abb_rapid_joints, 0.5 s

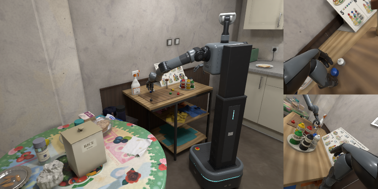R joints 55 26 -22 39 92 -72 -77, 706 -161 135, 7 28 -96, 26 92 29, 96, tips 17 -13 122, 29 106 123, 6 107 125, -18 107 121. L joints 12 73 -43 85 45 -26 42, 555 512 42, 1 0 -100, -99 -15 -1, 45, tips 17 -16 124, 26 -77 125, 6 -77 124, -13 -40 66. Torso joints 744. Base. Camera -1325 985 762, 91 -18 -37, -21 -98 -5
T_ROB_R: MoveAbsJ [55.0,26.2,-21.9,38.7,92.0,-71.9,-77.4], vmax, fine, tool0;
T_ROB_R: g_MoveTo 96.0;
T_ROB_R: Set_thumb [16.7,-12.8,121.7];
T_ROB_R: Set_index [29.1,106.4,123.3];
T_ROB_R: Set_middle [5.6,106.9,124.8];
T_ROB_R: Set_ring [-18.0,107.3,121.0];
T_ROB_L: MoveAbsJ [12.1,72.9,-42.8,85.2,45.5,-26.0,41.6], vmax, fine, tool0;
T_ROB_L: g_MoveTo 44.8;
T_ROB_L: Set_thumb [16.8,-15.6,123.6];
T_ROB_L: Set_index [26.3,-76.9,124.7];
T_ROB_L: Set_middle [5.6,-76.7,124.2];
T_ROB_L: Set_ring [-13.1,-40.2,66.3];
Set_torso [744.0];
Set_base [0.0,0.0,0.0];

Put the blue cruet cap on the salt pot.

T_ROB_R: g_MoveTo 95.5;
T_ROB_R: Set_thumb [16.8,-12.9,122.3];
T_ROB_R: Set_index [29.1,106.5,123.3];
T_ROB_R: Set_middle [5.6,107.1,124.8];
T_ROB_R: Set_ring [-18.5,107.2,121.0];
T_ROB_L: MoveAbsJ [12.4,70.6,-43.3,82.8,44.2,-25.1,41.2], vmax, fine, tool0;
T_ROB_L: g_MoveTo 29.8;
T_ROB_L: Set_thumb [16.9,-23.1,123.6];
T_ROB_L: Set_index [25.8,-67.5,124.7];
T_ROB_L: Set_middle [5.6,-69.0,124.2];
T_ROB_L: Set_ring [-13.3,-40.2,65.9];
Set_base [0.1,0.0,0.0];
